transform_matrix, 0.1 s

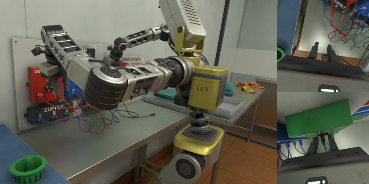R 543 -18 277, 48 -3 -87, -7 -100 0, 33. L 354 417 278, 26 -30 -92, 1 -95 31, 30. Base. Camera -264 831 460, 54 -81 -24, -82 -57 8
right matrix: 0.872 -0.073 0.484 0.543 -0.066 -0.997 -0.033 -0.018 0.485 -0.003 -0.874 0.277; gripper: 0.033
left matrix: 0.965 0.006 0.263 0.354 0.087 -0.951 -0.296 0.417 0.249 0.308 -0.918 0.278; gripper: 0.030
base: 0.000 0.000 0.000

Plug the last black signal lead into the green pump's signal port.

right matrix: 0.872 -0.074 0.484 0.542 -0.066 -0.997 -0.034 -0.018 0.486 -0.002 -0.874 0.277; gripper: 0.034
